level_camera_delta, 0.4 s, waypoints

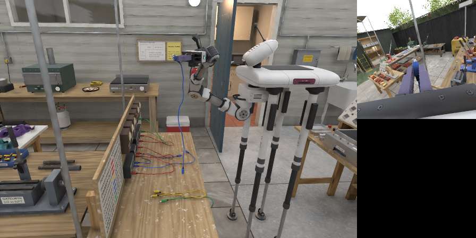R -1 112 976, -74 2 -67, -67 3 74, 13. Base. Camera 889, 0 37 93, 100 -1 0

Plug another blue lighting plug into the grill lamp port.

R501592628512514486487 B500500500
